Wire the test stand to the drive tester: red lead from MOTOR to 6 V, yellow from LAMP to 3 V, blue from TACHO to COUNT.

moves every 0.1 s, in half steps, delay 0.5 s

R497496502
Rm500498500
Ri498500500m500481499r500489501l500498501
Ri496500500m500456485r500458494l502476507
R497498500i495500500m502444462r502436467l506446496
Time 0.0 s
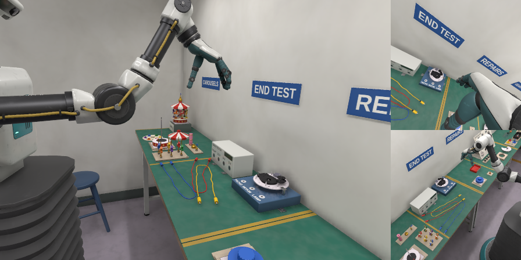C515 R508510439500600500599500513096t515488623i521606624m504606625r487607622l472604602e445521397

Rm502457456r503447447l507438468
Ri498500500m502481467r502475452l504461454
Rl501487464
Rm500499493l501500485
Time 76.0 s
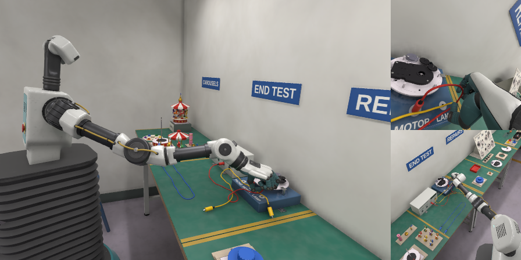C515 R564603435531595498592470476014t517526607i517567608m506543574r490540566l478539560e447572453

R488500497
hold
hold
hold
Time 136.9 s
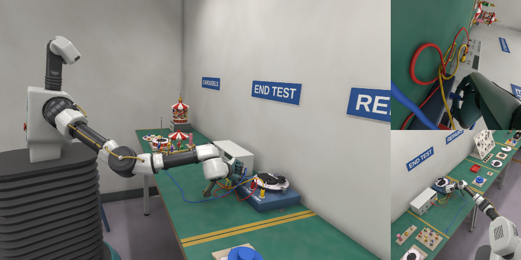C515 R554607471590541516483499598001t517536606i519559608m507545563r490543556l478542551e436579442

R423438509501500504500t500500499i500499500m500500506r500499503l500499503
R411428520503498510500m500500505l500500503
R409428534505494521500i500499500r500500502l500500502
R415434539506492533500
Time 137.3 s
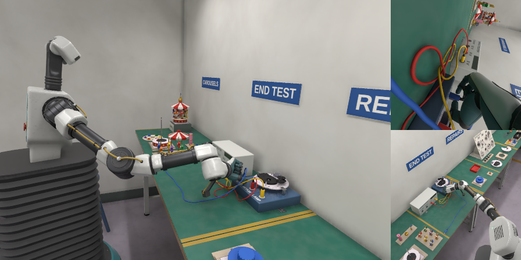C515 R552606470590541516483499599010t517530607i517566608m507545565r490542558l478541553e435580440

R426446538506494540500r500500502
R436454534505496541500r500500502l501500501
R443462531503498542500r500500502l501500501
R448466530503500542500
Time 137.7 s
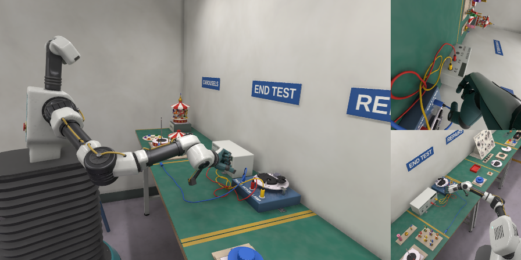C515 R537595472588545517483497598012t517528606i517566608m507544573r490541562l478540557e425574421

R449472532503504542500r500499501
R447474533500508542500r500499501
R445480537499512540500
R444484538498516538500
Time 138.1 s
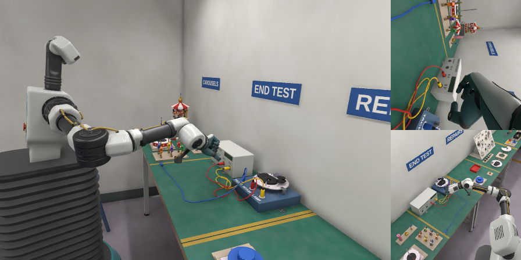C515 R523586480572566521481489598011t517528606i517566608m507544574r490541564l478539559e423555411

R445488540498518538500
R445490540499520536500
R446496541500522534500
R446500539499526533500
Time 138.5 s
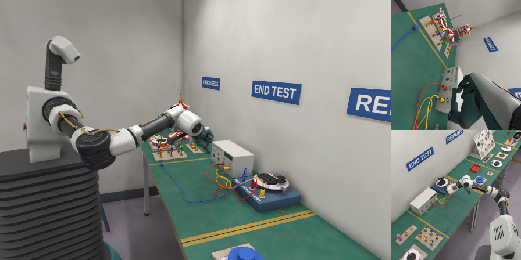C515 R512582486551583520488484598011t517528606i517566608m507544574r490540566l479539559e424557414

R446504539501528532500
R448508537501530529500
R450512536501532529500
R451514535501532526500
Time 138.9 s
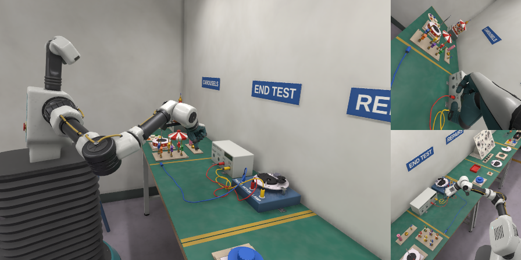C515 R501581493531594514505484599011t517528606i517566608m507544574r490540566l479539559e426564418

R453516534503534525500
R456520532505534524500
R458522530506536523500
R459522529507536520500
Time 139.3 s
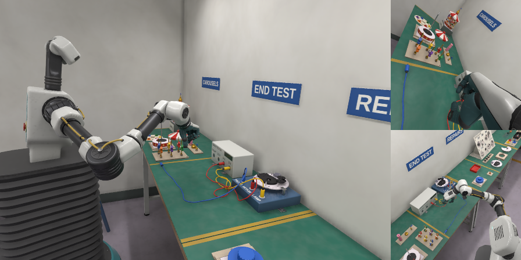C515 R490583501513599510527487595011t517528606i517566608m507544574r490540566l479539559e427570421

R463524527508536519500
R464526526510536517500
R464528526510536517500
R462530525510536517500
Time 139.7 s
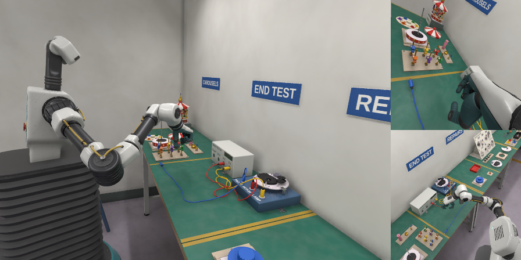C515 R481587507498599511551491586011t517528606i517566608m507544574r490540566l479539559e426577424

R460534526512536516500
R457542529513536515500
R453554534512534513500
R452564537511530512500
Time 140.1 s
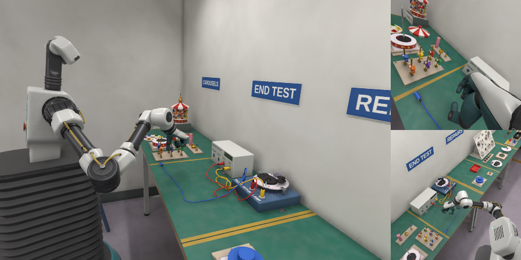C515 R474592512489598519571494570011t517528606i517566608m507544574r490540566l479539559e423585427

R459564535506520508500
R468554528
R482534516
R490516507
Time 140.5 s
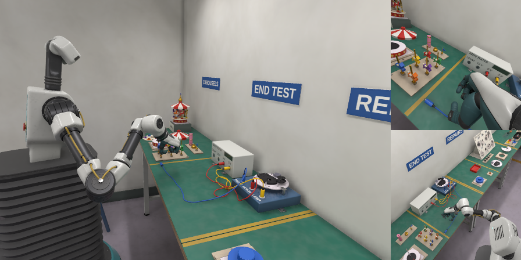C515 R466600518484594530587498550011t517528606i517566608m507544574r490540566l479539559e416599434

hold
hold
hold
hold
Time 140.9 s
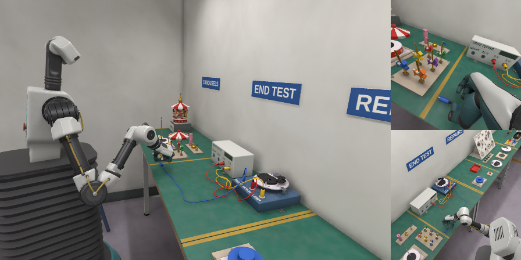C515 R459612524484592536592501539011t517528606i517566608m507544574r490540566l479539559e399618454

hold
hold
R500498503
hold
hold
R498496501
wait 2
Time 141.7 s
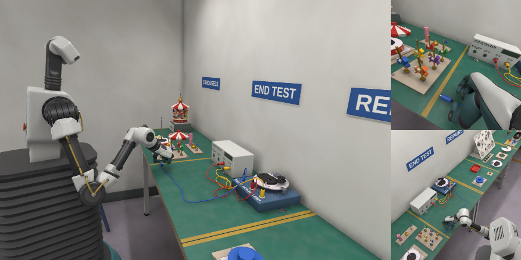C515 R458614525484592536592501540011t517528606i517566608m507544574r490540566l479539559e396620457

R492504513502500499500
R489514525502502499500
R487522527
R491526519499502498500
R494526509
R497522502
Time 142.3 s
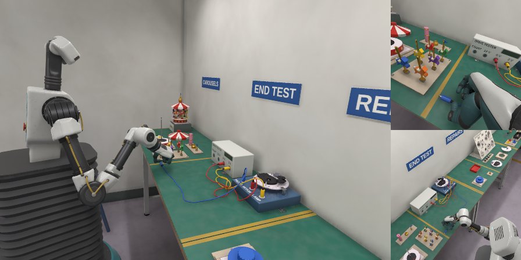C515 R459614525484592536592501540011t517528606i517566608m507544574r490540566l479539559e396620458

R497512500
R497506500
hold
hold
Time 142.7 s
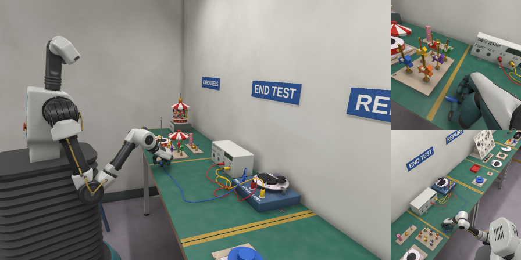C515 R457618529485592536592500539011t517528606i517566608m507544574r490540566l479539559e389624468

Rt501504501i501495500
hold
hold
Rt500503500i500495500
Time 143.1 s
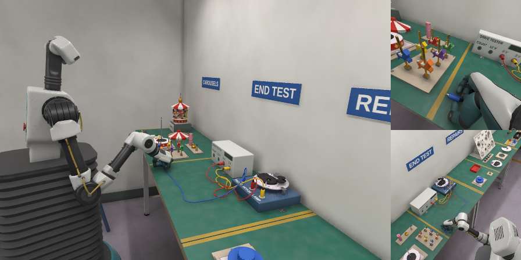C515 R457622529485592536592500538011t517528606i517566608m507544574r490540566l479539559e386624468

Ri500495500
Ri500495500
Rt499499499i500499499
Rt500501498i501498498m500500498r500500498l500500499
